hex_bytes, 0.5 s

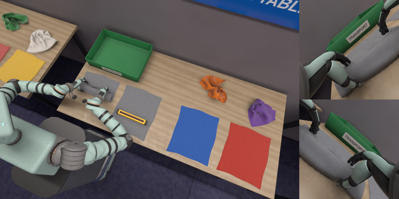R -325 1095 438, -7 98 21, 37 -17 91, 58, tips 13 4 105, 18 74 105, 3 75 106. L -474 1094 498, 19 97 11, -37 18 -91, 58, tips 13 -4 105, 18 -75 105, 3 -75 105. Base. Camera 1122, 0 94 34, 100 0 0

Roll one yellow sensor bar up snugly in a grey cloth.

7FD8217FD8008008004898008008008008008008008008007FF7DD7FF80080080045C800800800800800800800800800800800800
